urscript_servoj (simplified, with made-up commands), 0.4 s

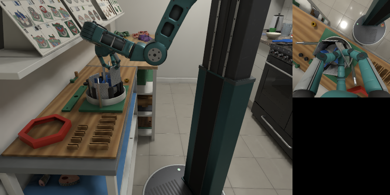R joints 30 17 96 -65 -105 -124, 307 -301 216, -36 -20 -91, 36 87 -33, 0, tips 0 -6 151, 10 6 152, -6 3 152. Torso joints 836. Base. Camera 525 600 527, -35 -81 -47, -92 40 0
servoj([0.5224, 0.2941, 1.6707, -1.1271, -1.8381, -2.1608])
rq_move(255)
set_thumb([0.000, -0.006, 0.151])
set_index([0.010, 0.006, 0.152])
set_middle([-0.006, 0.003, 0.152])
set_torso([0.836])
set_base([0.000, 0.000, 0.0000])

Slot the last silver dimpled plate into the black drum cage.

servoj([0.5236, 0.2959, 1.6442, -1.1229, -1.8319, -2.1408])
rq_move(223)
set_thumb([0.000, 0.013, 0.139])
set_index([-0.015, -0.009, 0.134])
set_middle([0.018, -0.011, 0.132])
